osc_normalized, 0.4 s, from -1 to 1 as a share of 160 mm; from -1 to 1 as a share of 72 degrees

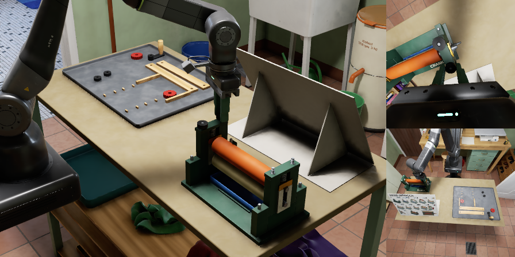R 498 -309 187, 0 0 -100, 28 96 0, 27. Base. Camera -288 -1275 890, 50 70 -51, 81 -59 -1

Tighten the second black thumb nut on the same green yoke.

[0.000, 0.000, 0.000, 0.000, 0.000, 0.000, 0.24, 0.000, 0.000, 0.000]
